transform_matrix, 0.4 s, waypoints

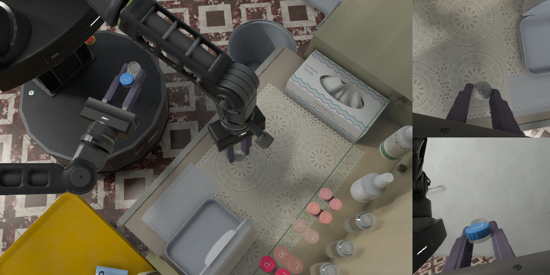R 395 -4 196, -32 95 0, 95 32 0, 28. L 679 29 102, 16 -7 -98, -38 -93 0, 29. Camera 796 -217 961, -22 25 -94, 76 65 0
right matrix: 0.003 0.946 -0.324 0.395 0.000 0.324 0.946 -0.004 1.000 -0.002 0.001 0.196; gripper: 0.028
left matrix: 0.912 -0.376 0.164 0.679 -0.370 -0.927 -0.066 0.029 0.177 -0.001 -0.984 0.102; gripper: 0.029

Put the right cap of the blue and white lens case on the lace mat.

right matrix: 0.003 0.946 -0.325 0.395 -0.001 0.325 0.946 -0.004 1.000 -0.002 0.002 0.196; gripper: 0.000
left matrix: 0.906 -0.376 0.194 0.715 -0.368 -0.927 -0.078 0.032 0.209 -0.001 -0.978 0.033; gripper: 0.000
